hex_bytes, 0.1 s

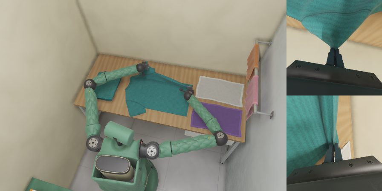R 307 1841 1231, 23 57 79, 16 -82 55, 5. L -138 1713 1467, 21 67 71, -96 0 28, 4. Base. Camera 2698, -8 84 54, 100 10 0

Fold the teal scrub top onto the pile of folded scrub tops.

7FE7FE805800800800F0F7C17F98938048277FEFD0800800800
